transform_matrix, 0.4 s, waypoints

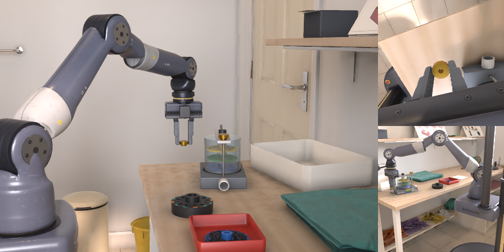R 514 400 89, 1 0 -100, 99 -11 1, 29. Camera 162 -1097 391, 24 96 -16, 97 -24 0
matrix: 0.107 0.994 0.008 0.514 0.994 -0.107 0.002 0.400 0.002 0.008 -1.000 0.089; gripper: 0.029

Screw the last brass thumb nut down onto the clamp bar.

matrix: -0.743 0.669 0.011 0.564 0.669 0.743 0.002 0.354 -0.007 0.008 -1.000 0.154; gripper: 0.019
